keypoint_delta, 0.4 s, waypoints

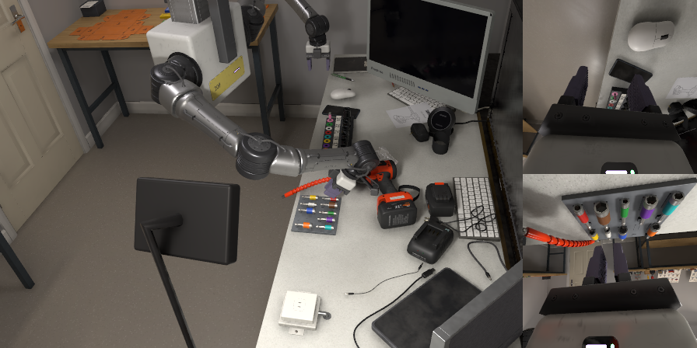R 102 1002 1143, -55 82 15, -18 6 -98, 15. L 134 921 1845, 0 100 0, 98 0 -19, 64. Base. Camera 1091, -7 62 78, 99 12 0

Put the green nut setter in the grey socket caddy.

R510535472478483502475480503 L500500500 B500500500
